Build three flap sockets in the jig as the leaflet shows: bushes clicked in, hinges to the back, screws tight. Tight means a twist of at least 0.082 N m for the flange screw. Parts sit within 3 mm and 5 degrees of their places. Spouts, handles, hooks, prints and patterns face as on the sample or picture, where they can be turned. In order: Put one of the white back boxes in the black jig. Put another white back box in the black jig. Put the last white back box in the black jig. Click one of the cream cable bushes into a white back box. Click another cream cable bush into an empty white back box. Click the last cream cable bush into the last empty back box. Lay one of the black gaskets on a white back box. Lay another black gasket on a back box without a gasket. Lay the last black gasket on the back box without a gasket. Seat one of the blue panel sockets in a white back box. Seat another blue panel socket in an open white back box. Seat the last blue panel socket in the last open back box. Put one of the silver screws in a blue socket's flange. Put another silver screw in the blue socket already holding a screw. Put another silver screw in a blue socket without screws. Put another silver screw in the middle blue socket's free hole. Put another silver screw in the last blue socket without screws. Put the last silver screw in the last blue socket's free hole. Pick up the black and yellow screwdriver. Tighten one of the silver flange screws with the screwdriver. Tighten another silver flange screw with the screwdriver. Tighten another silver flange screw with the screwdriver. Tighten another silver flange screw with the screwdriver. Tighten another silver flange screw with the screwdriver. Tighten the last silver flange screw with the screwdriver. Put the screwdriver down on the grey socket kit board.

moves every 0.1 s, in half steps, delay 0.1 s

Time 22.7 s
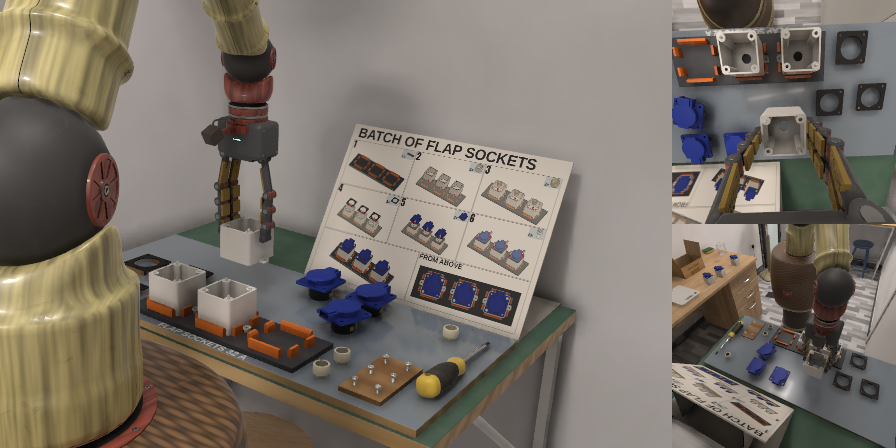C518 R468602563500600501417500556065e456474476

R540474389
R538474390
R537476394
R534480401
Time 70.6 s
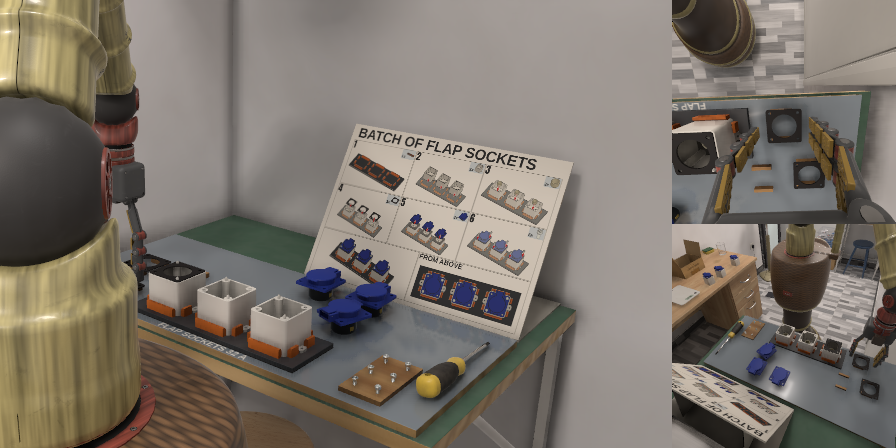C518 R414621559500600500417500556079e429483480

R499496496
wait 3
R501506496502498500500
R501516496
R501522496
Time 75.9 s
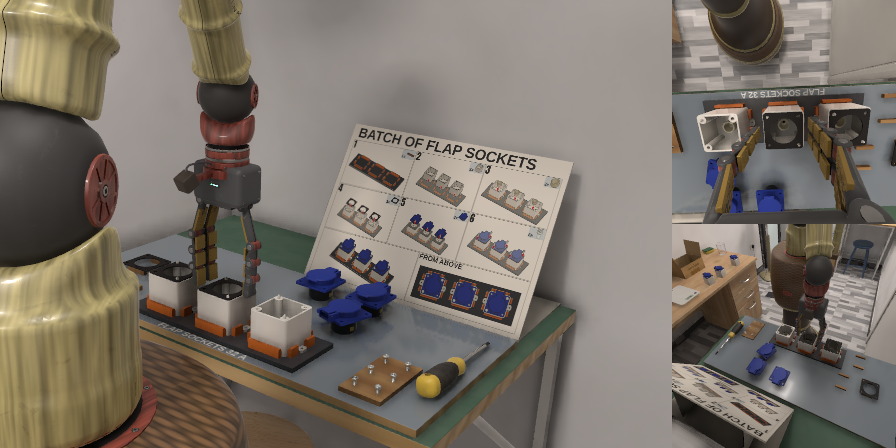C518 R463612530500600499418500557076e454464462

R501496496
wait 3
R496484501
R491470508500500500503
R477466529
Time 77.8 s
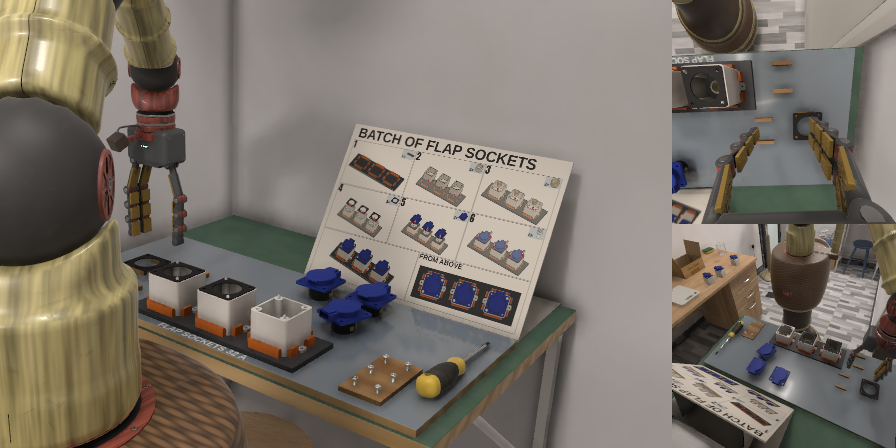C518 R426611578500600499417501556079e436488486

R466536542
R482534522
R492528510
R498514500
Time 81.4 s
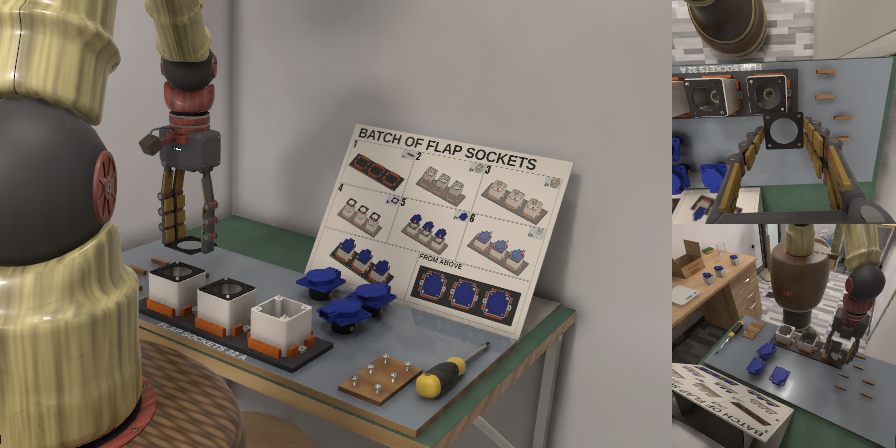C518 R446606557500600501417499556062e445473475

R575490417
R573490417
R573488417
R573488417
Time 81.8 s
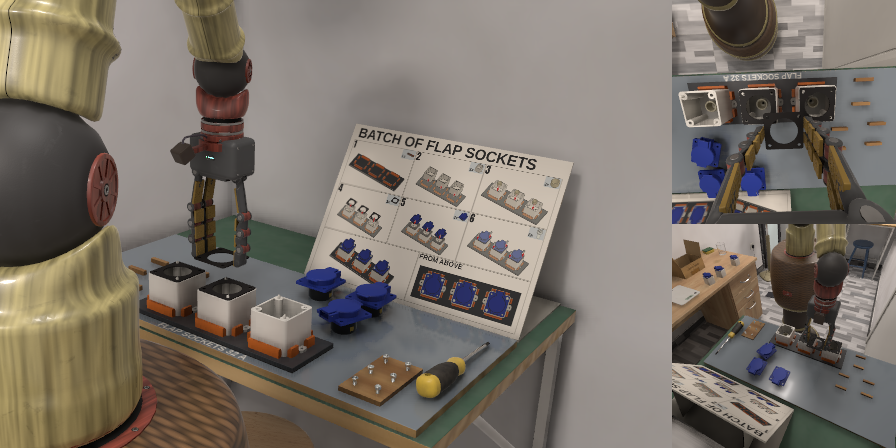C518 R461605541500600501417499556062e452465465

R575488417
R573492417
R572496422
R561504432
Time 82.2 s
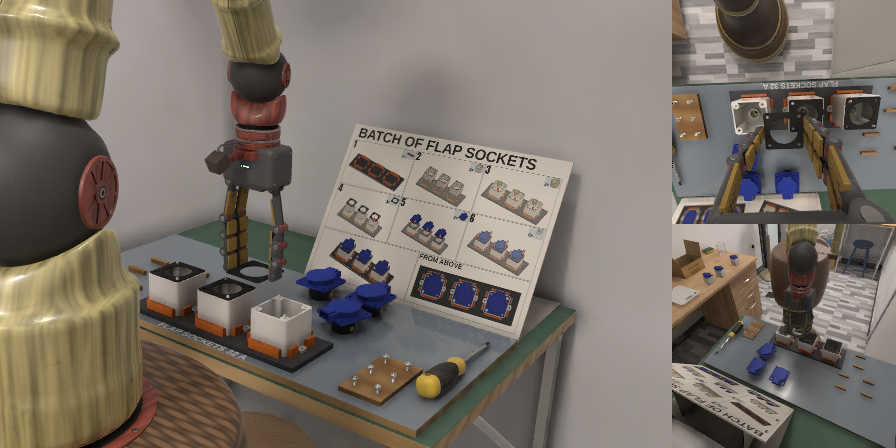C518 R476604525500600501417499556062e459458455

R550512445500498498500
R531518463
R516518480
R504512491
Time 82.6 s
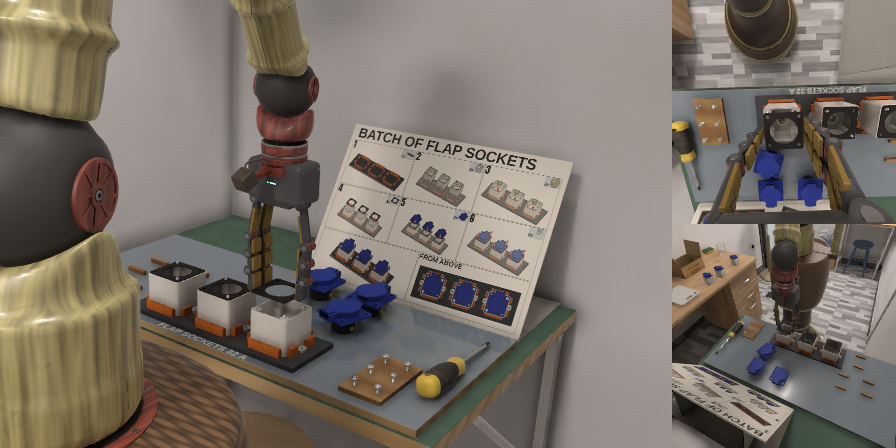C518 R485607515500600501417500555062e464457451

hold
hold
hold
hold
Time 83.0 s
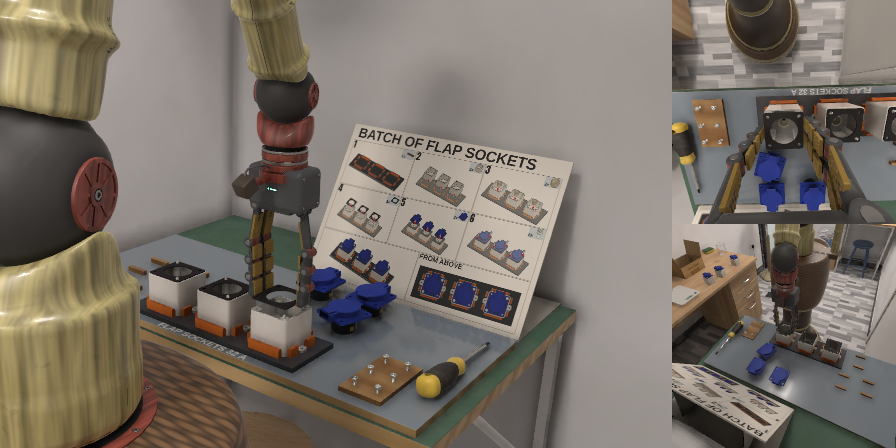C518 R485608515500600500417500555062e464458451

R502504498500502500500
R500512498
R500518498
R500514498500500500514
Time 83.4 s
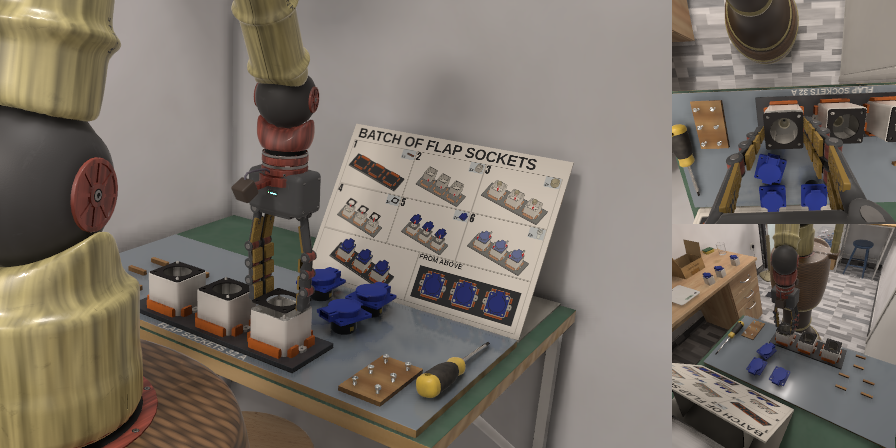C518 R485610515500600500417500556062e465459452

hold
R502500498
hold
hold
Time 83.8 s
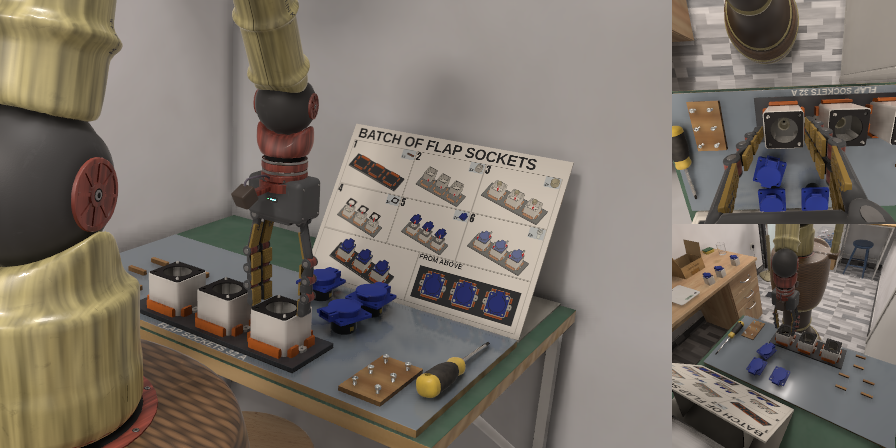C518 R485612515500600500417500556071e465460453

hold
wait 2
R500484500
R503474505500500500503
R507470525
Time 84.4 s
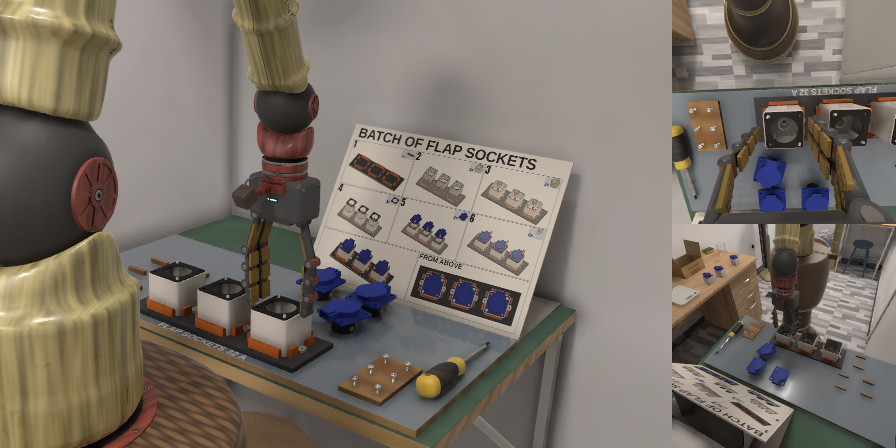C518 R485612515500600500417500556076e465460453

R513478544
R521490569
R526502586
R528508596
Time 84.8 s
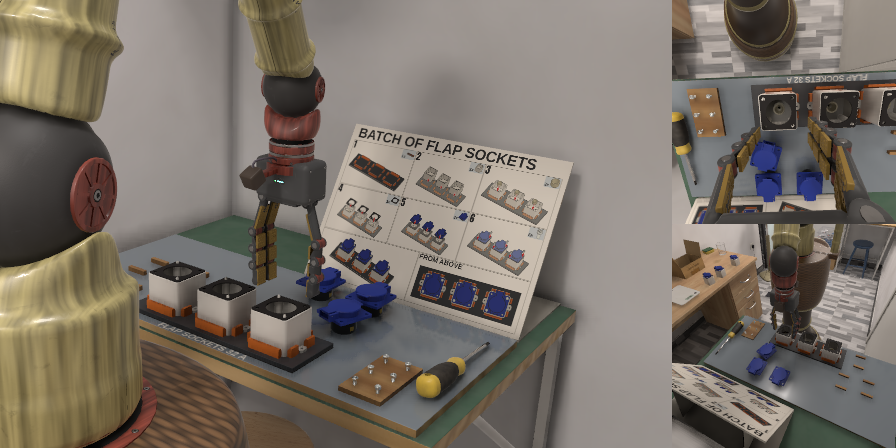C518 R488607524500600500417501556076e466461456

R529512598502502500500
R529510598
R528510596
R527510590
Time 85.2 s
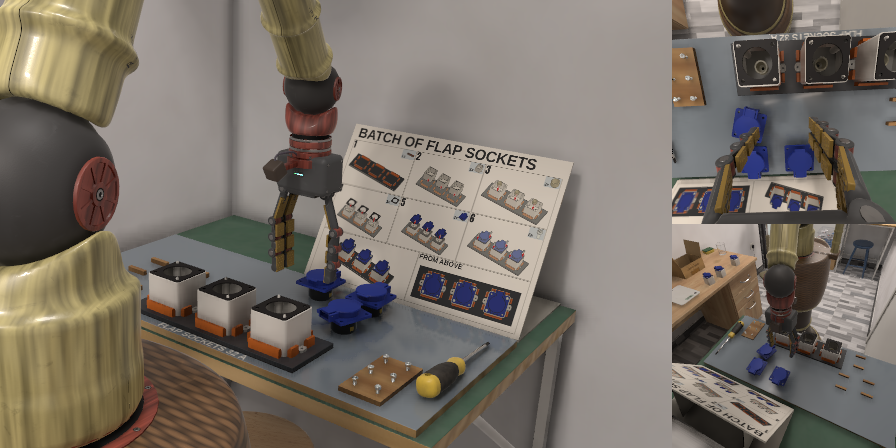C518 R493610544500600499418501557079e469472469

R523510579502502500500
R516506556
R511502532
R504498511
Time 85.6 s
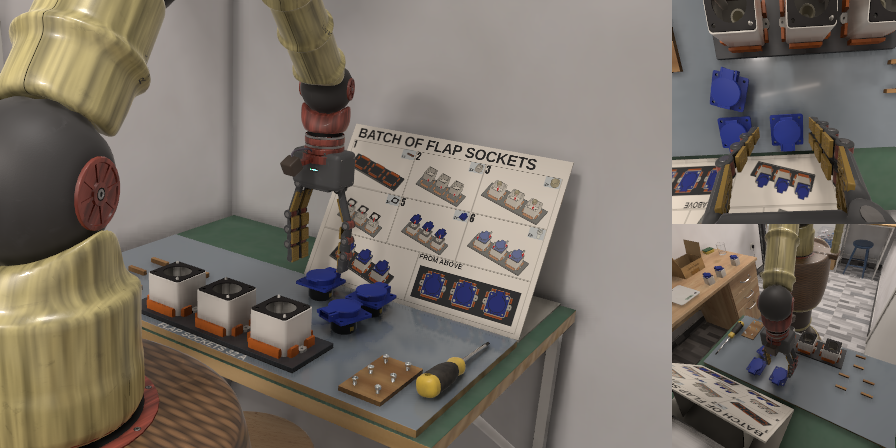C518 R498613561500600499418501557079e472483478

hold
hold
hold
hold
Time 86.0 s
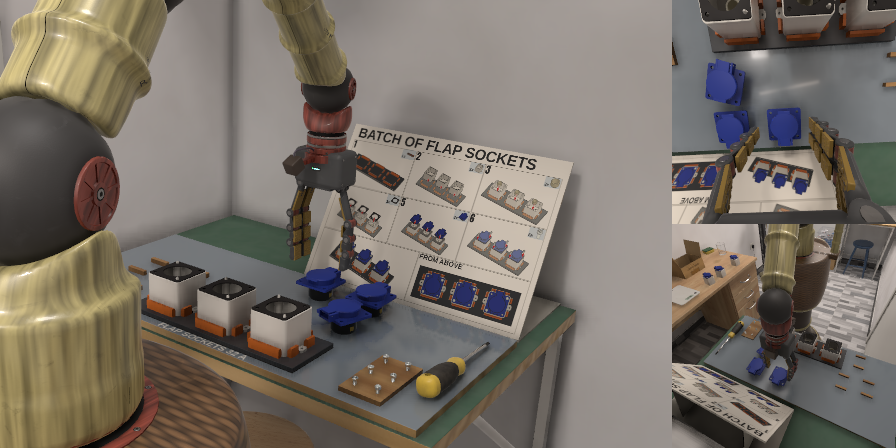C518 R499613563500600500418501557079e472485479

hold
R502514498500498502500
R500530498500496502500
R500538498
R500530500502498500477
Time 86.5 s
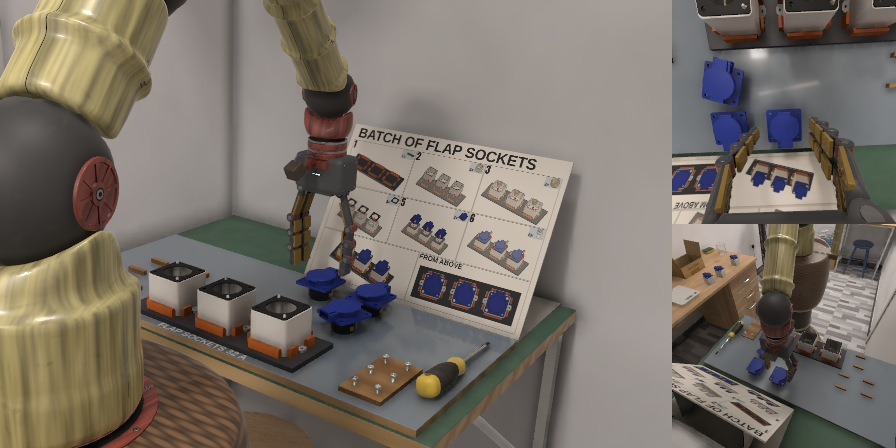C518 R499616563500600500417500556079e473487480

R502516498
R501508494
hold
hold
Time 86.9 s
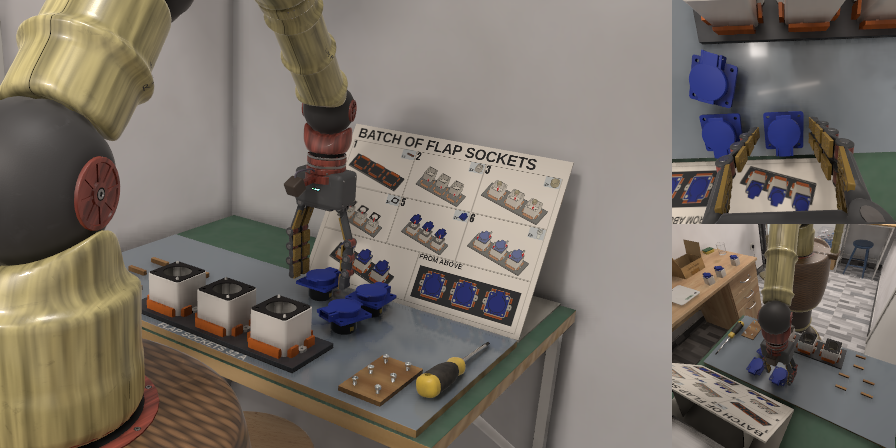C518 R499621563500600500417500555079e473489481

R500496498
hold
hold
hold
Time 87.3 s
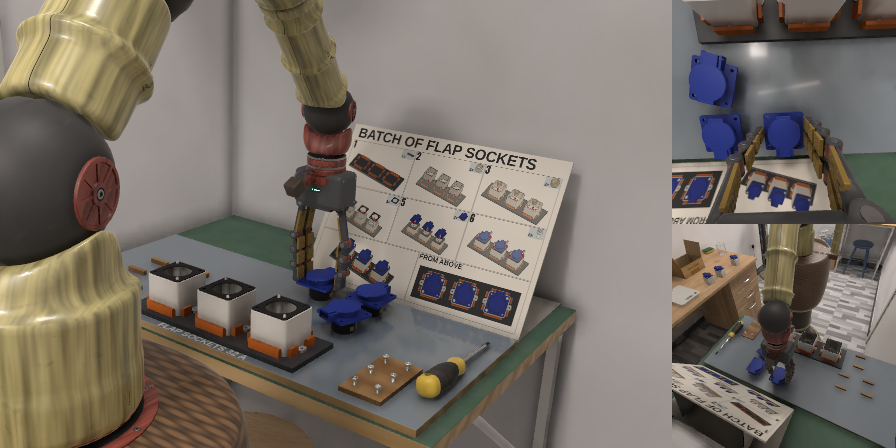C518 R499621563500600500417500556062e473490481

hold
R497482496500500500490
R491466494
R471452490
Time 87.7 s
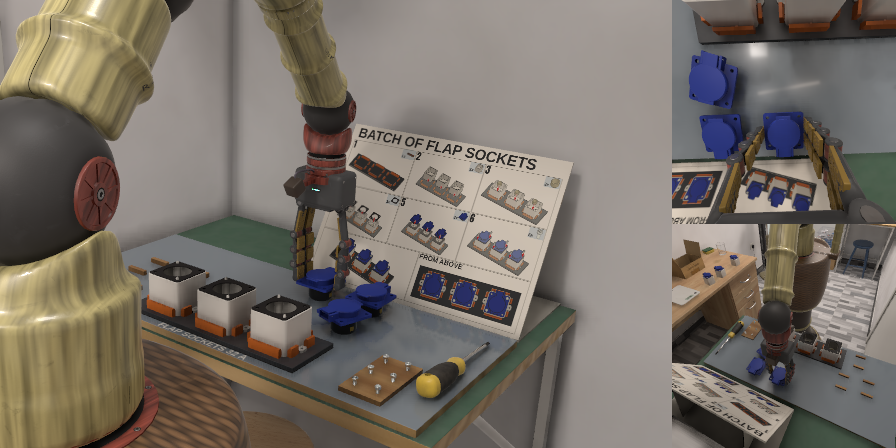C518 R498621563500600500417500556062e473489481

R451452480
R425454473
R407456466
R399460464
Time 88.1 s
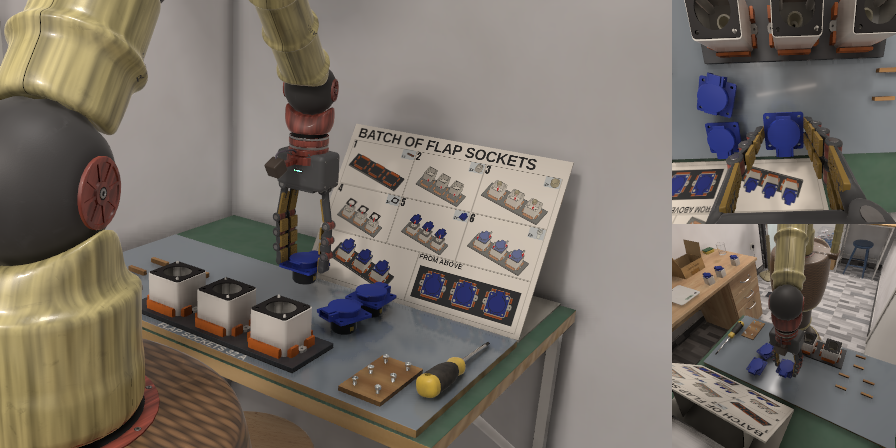C518 R489612560500600501417500556061e467480477

R398464462
R398466462
R398466464
R398466464498498500500
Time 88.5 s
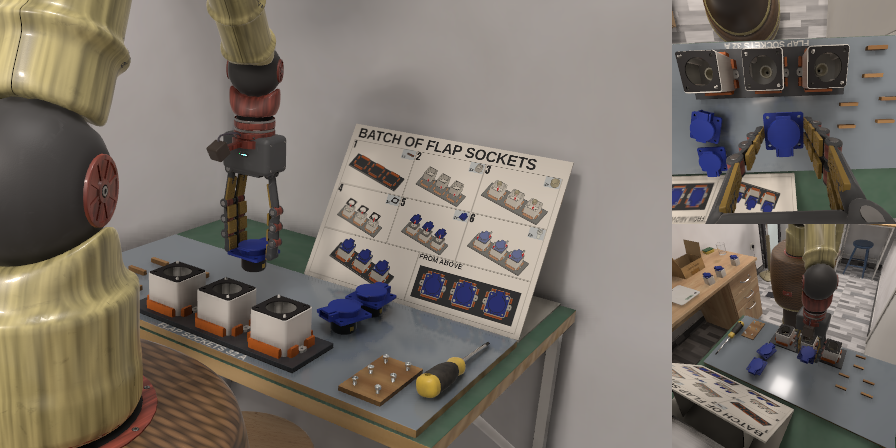C518 R468605553501600501417500556061e456470471

R400470464
R411480467
R429494472
R456508483
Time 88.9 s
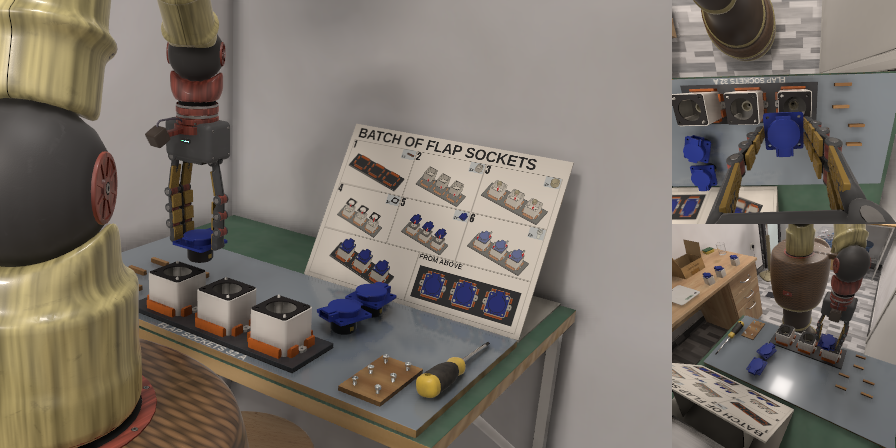C518 R448600546501600500416501555061e446464465

R478514490
R493510495500500502500
Re500500512
hold
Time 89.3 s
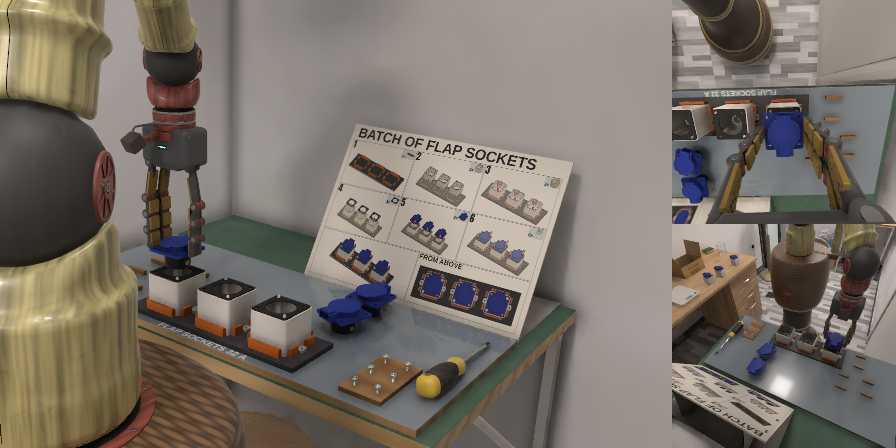C518 R442603544500600500416501555061e443464465

hold
hold
R501512496500502500500
R501528496
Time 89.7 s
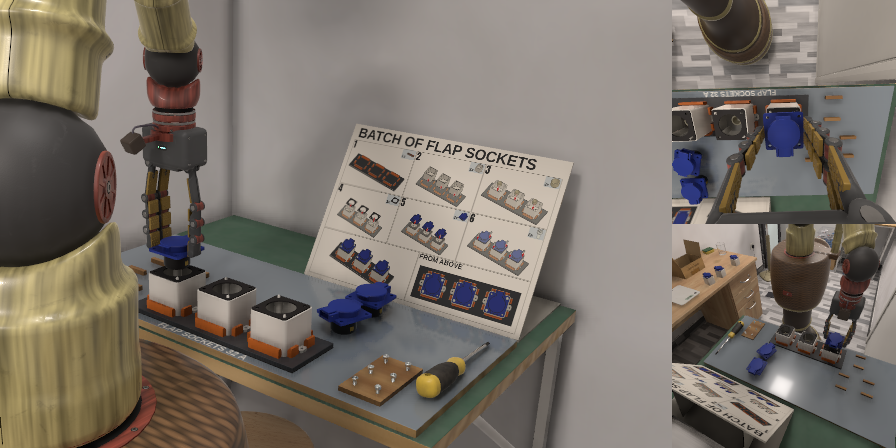C518 R442603544500600500416500555061e443464465

R501536496
R500528498
R499520496
R499512496502500500515
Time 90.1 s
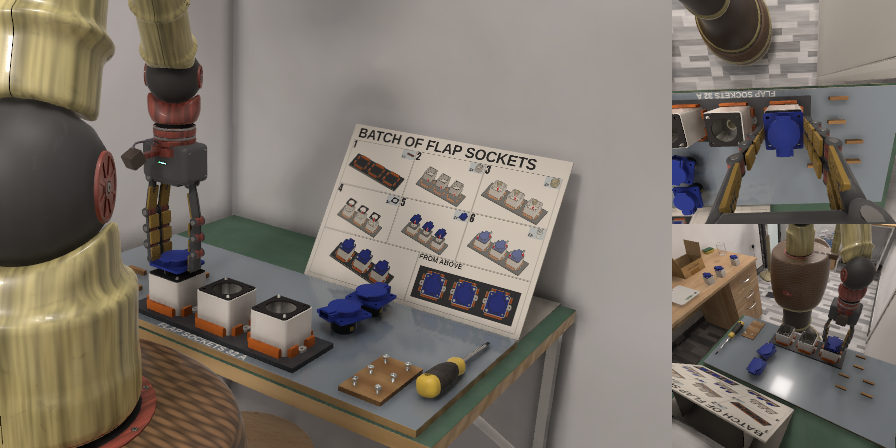C518 R442609544500600500417500556061e443467468

R501504496
hold
R502498498
hold
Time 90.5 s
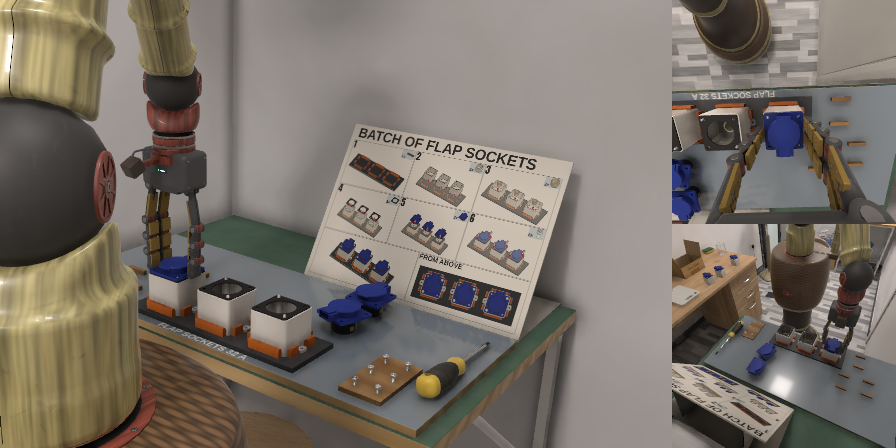C518 R442612544500600500417500556063e443468469

hold
hold
hold
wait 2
R502480498
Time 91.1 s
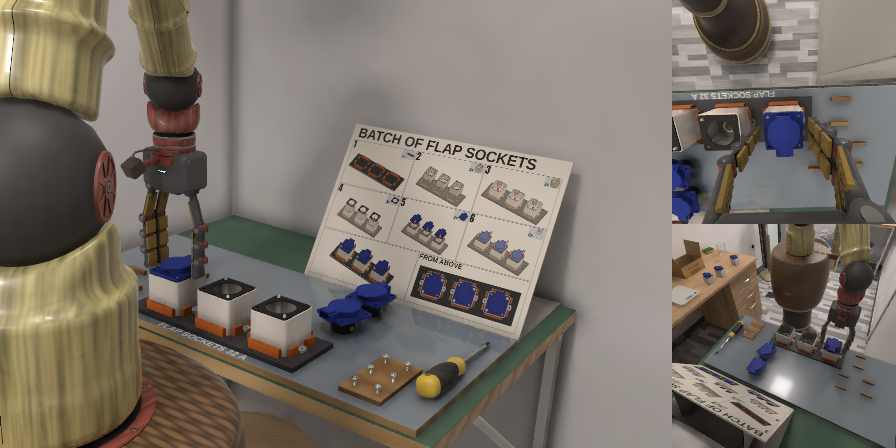C518 R442612544500600500417500556077e443468469

R505464497
R514452499
R528456496500500500503
R545464501
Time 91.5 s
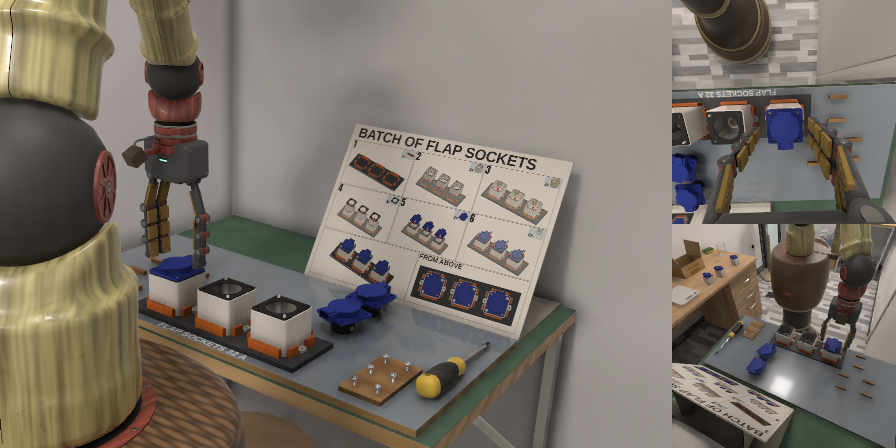C518 R443607544500600500417500556077e444465466

R562476501
R578492504
R591502504
R603512503
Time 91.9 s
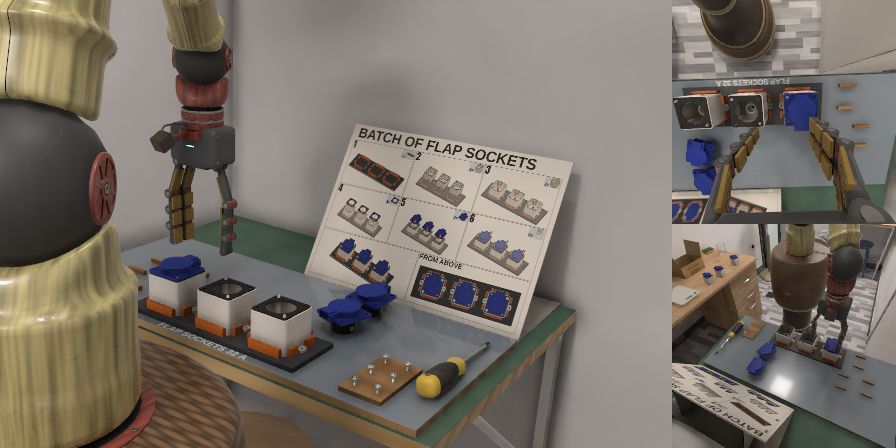C518 R454602545500600501417500556080e449464465

R609514504
R611516503
R609516504
R609516506
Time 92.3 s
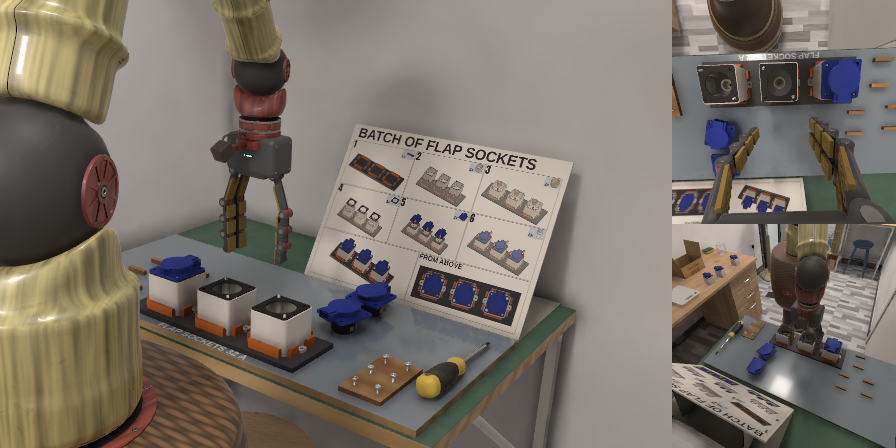C518 R476605546500600500417500556080e460467468

R611516503
R611516503
R609514506
R603516505
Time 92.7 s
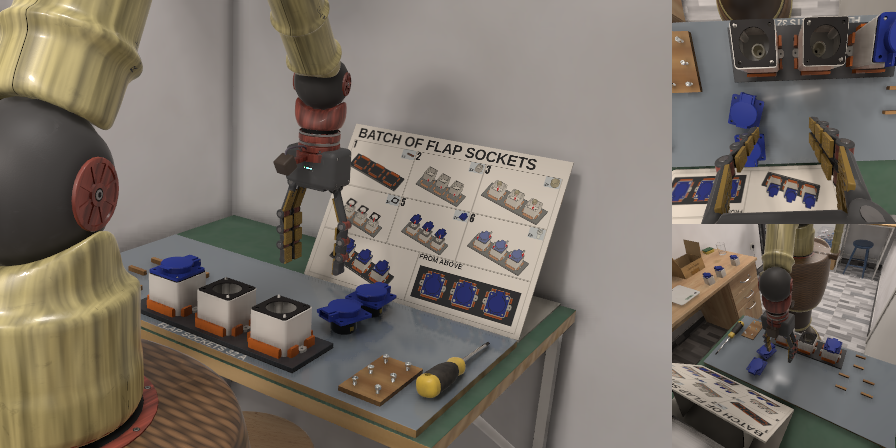C518 R499609548500600500417500556080e472473470

R593514503
R568508502500500498500
R541502500
R518500498
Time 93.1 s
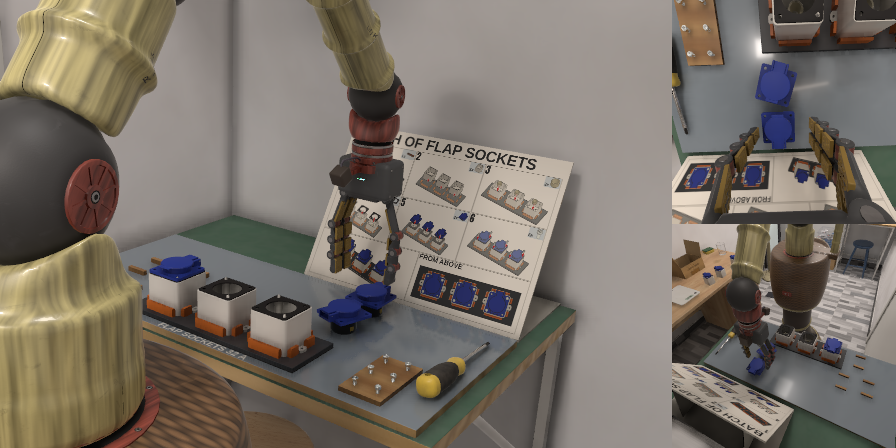C518 R517613549500600500417500556080e482480472

hold
hold
hold
R499514496
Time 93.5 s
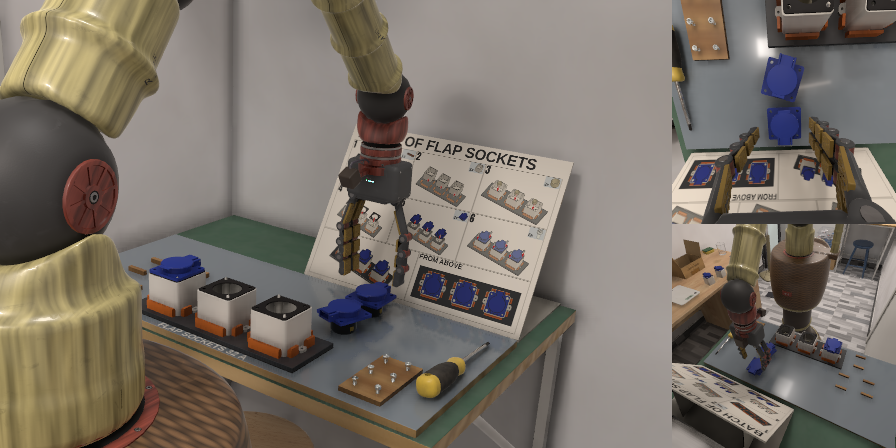C518 R520613549500600500417500556080e483481472

R497530496
R497538496
R500528498500500500476
R499518496
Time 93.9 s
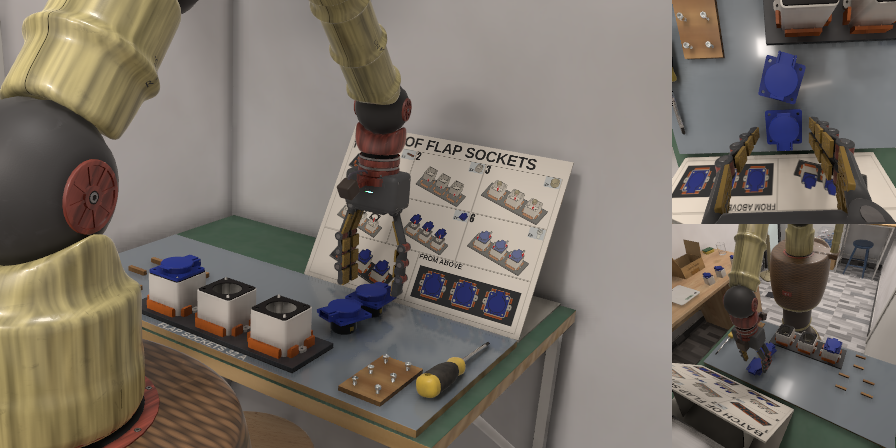C518 R519618549500600500417501556080e484484474

R501506496
hold
hold
hold
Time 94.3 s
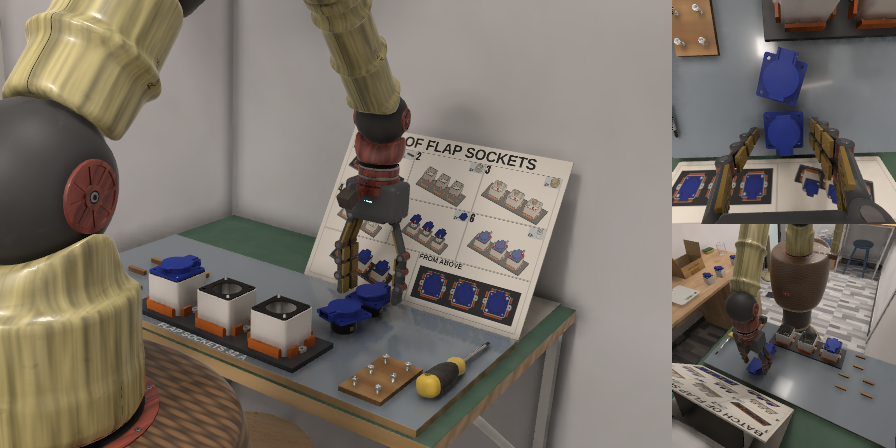C518 R519621549500600500417501556079e484486475

hold
hold
hold
hold
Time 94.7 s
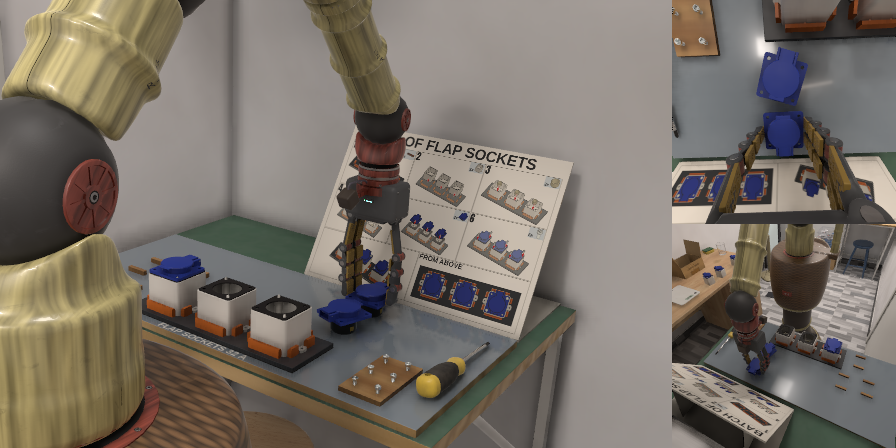C518 R519621549500600500417501556062e484486475

R499480496
R497462496500500500490
R489440494
R480434490
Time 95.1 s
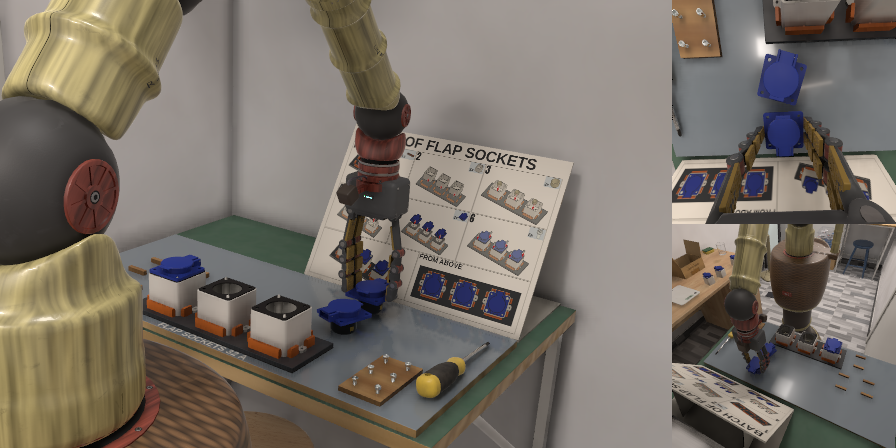C518 R519618549500600500417501556062e484484474

R471438488
R462450483500500502500
R451462480
R438470476
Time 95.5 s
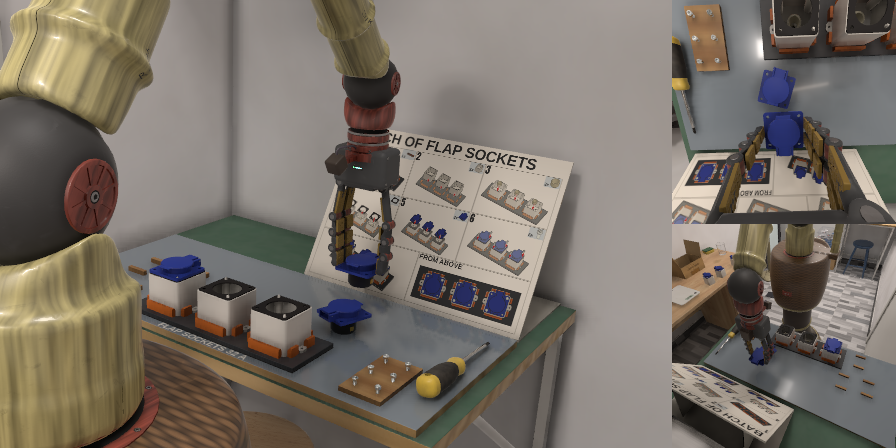C518 R513607547501600500417500556062e479475469

R424478471
R413484467
R404488463
R398488462
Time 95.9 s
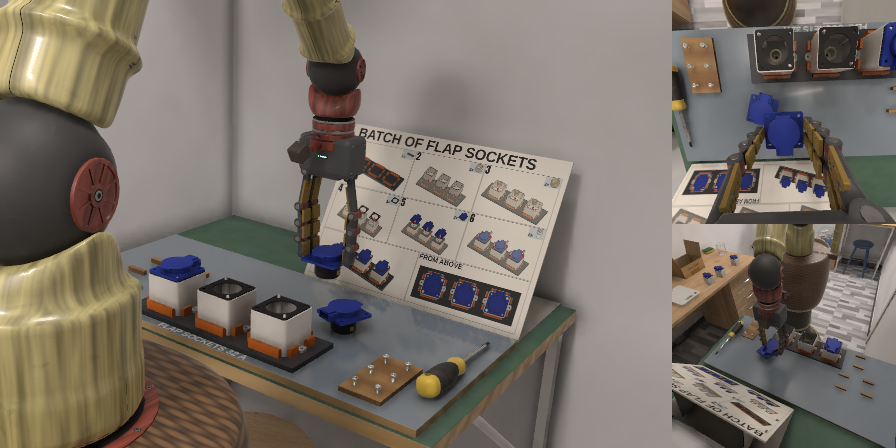C518 R499603542500600500417500556061e471467464

R396488460
R396490460
R404492463
R415498467
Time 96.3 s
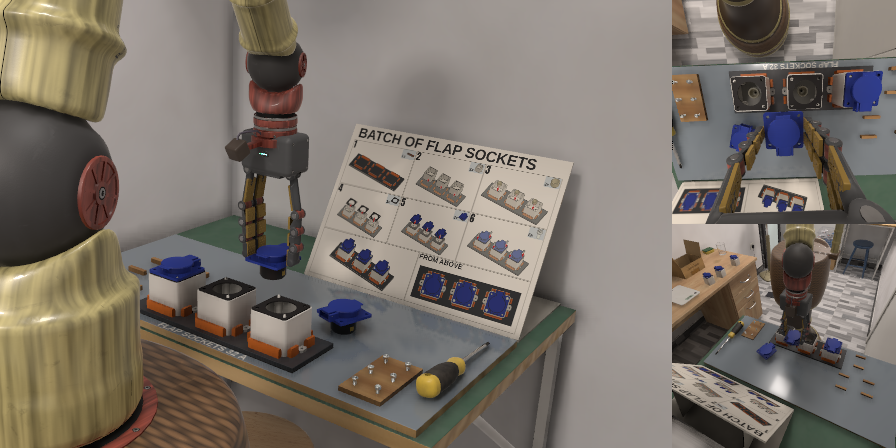C518 R478601535501600500417500556061e460460459

R440502476498502502500
R464508485
R486504493
hold
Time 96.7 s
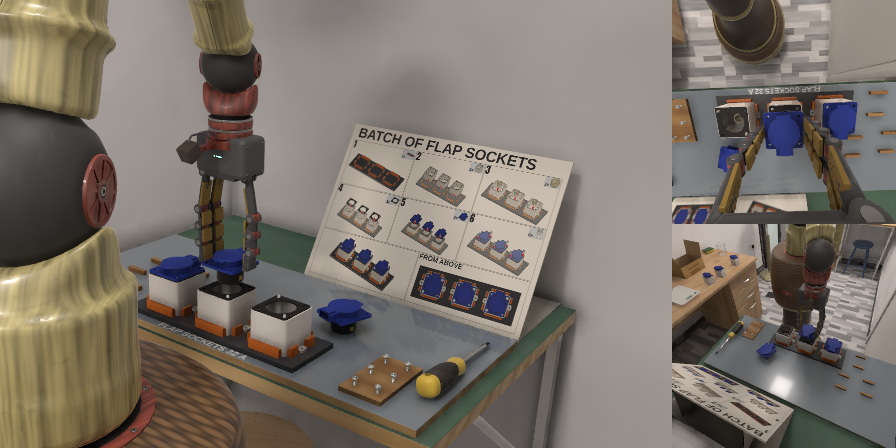C518 R464602530500600500417500556061e454458457

hold
R499496496
hold
hold
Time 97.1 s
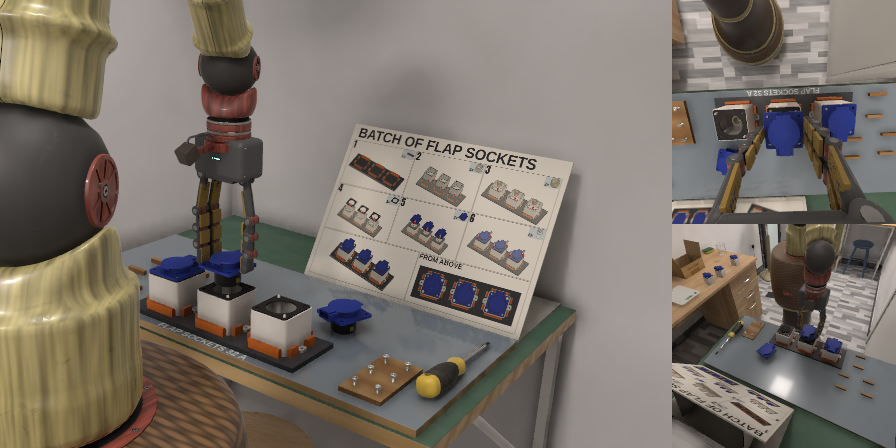C518 R464602530500600500417500556061e454458457

R500512498
R499526496500502498500
R499534496
R500528498
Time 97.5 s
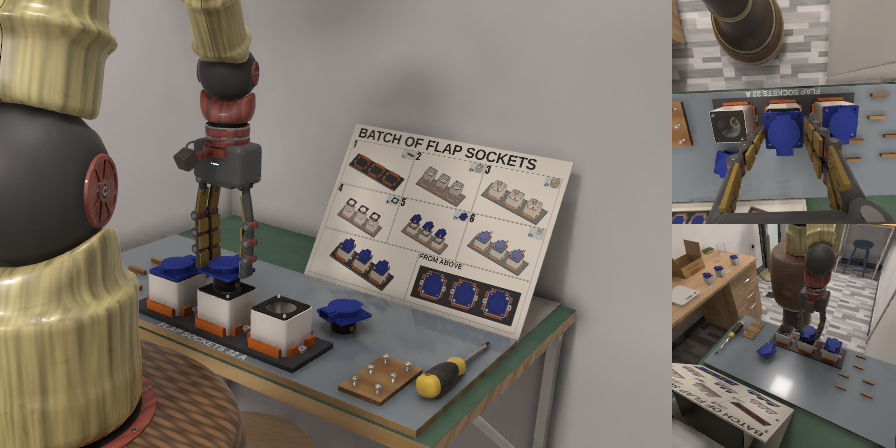C518 R463606529500600499418501557061e454460459

R501522496
R501514496502500500515
R501506496
hold
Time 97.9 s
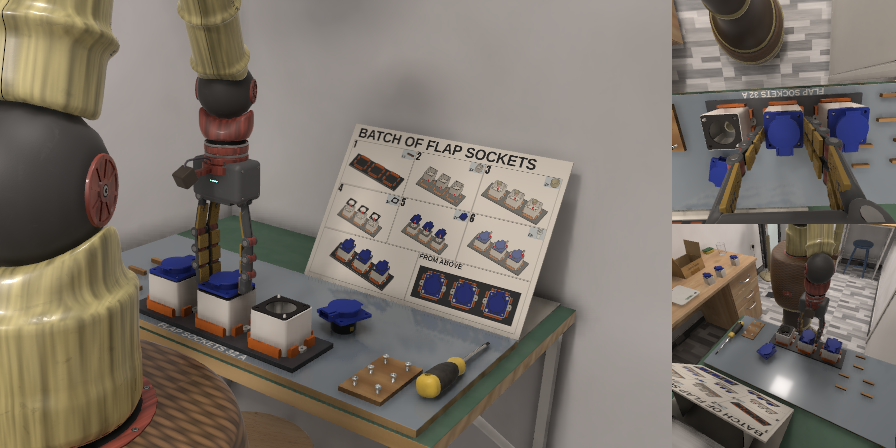C518 R463611530501600499418501557061e454463461

hold
hold
hold
hold
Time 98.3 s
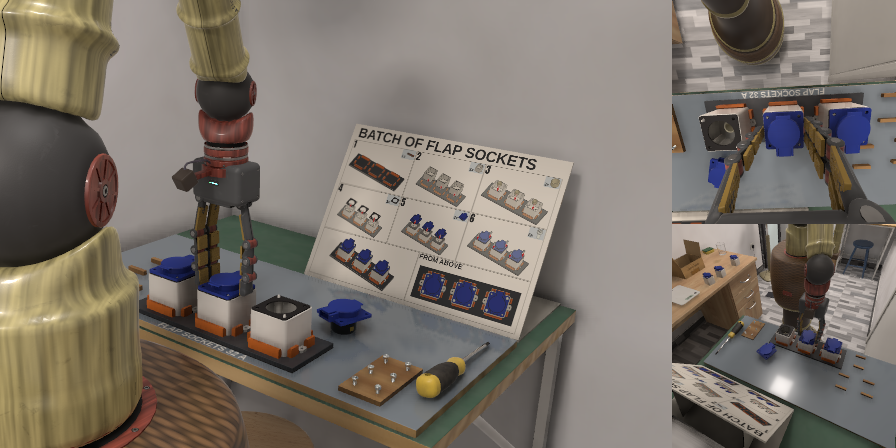C518 R463611529501600499418501557068e454463461

hold
hold
hold
R502480498
R502466498500498500500
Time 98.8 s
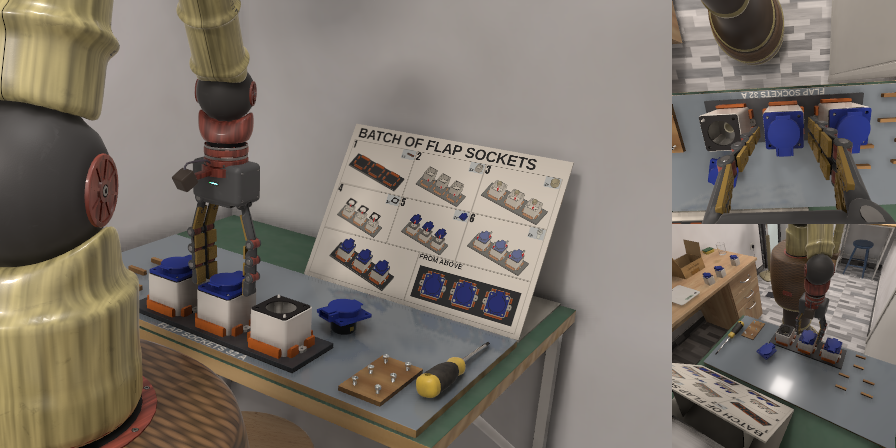C518 R463611529501600499418501557077e454463461

R504460497500490500500
R505468495500480500503
R508472498500470500500
R510474500500464500500
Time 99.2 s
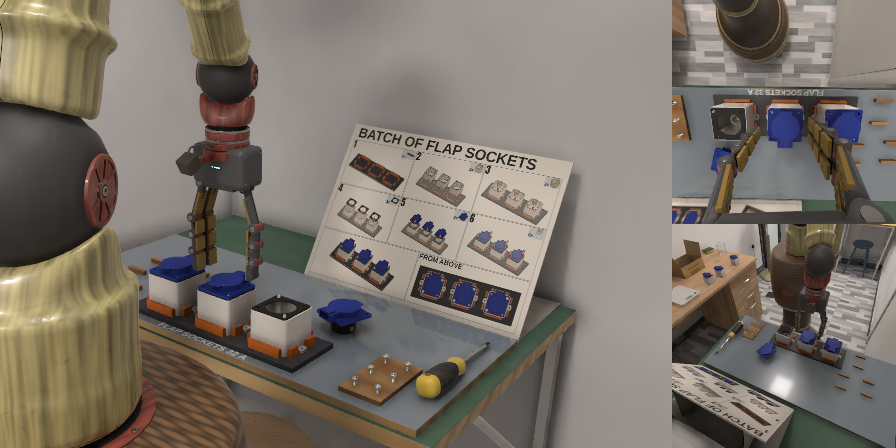C518 R464605529501600500413501549077e454460458

R515474501500460500500
R518478498500460500500
R520482498500460500500
R522486497500460500500
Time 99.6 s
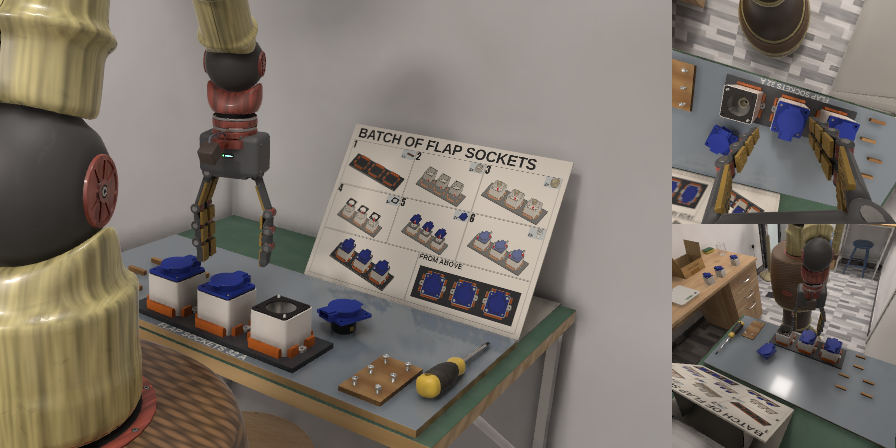C518 R467601530501600500403501523080e455458456

R522488499500460500500
R524492499500460500500
R526494499500462500500
R526498499500462500500
